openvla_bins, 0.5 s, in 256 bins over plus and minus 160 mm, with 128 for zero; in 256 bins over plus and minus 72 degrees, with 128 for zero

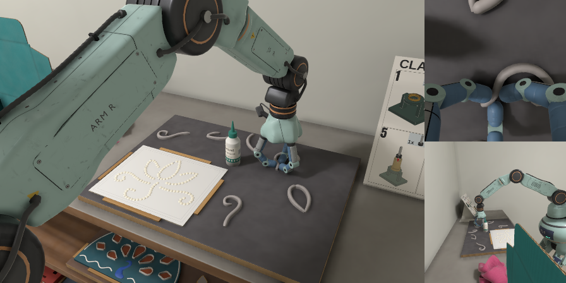R 166 62 918, 4 84 54, 100 -1 -6, 11, tips 0 -13 133, 12 7 133, -11 7 133. Base. Camera 575, -4 -84 -54

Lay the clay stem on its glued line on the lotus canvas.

128 128 128 128 128 128 0 128 128 127 127 128 126 129 128 126 128 128 128
